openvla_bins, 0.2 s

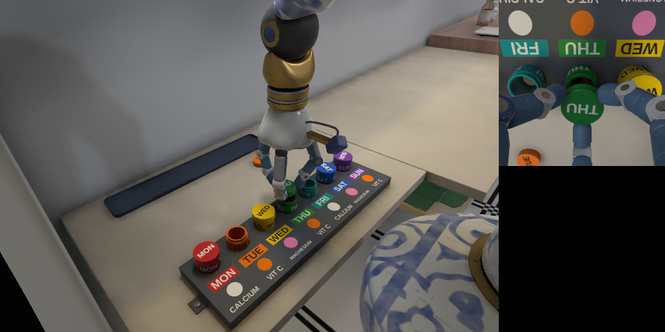R 63 32 533, 5 83 56, -97 17 -16, 32, tips 0 -24 146, 21 12 146, -22 13 146. Base. Camera 395, -5 -83 -56

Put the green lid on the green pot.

131 135 130 128 128 128 32 128 128 128 128 128 128 128 128 128 128 128 128
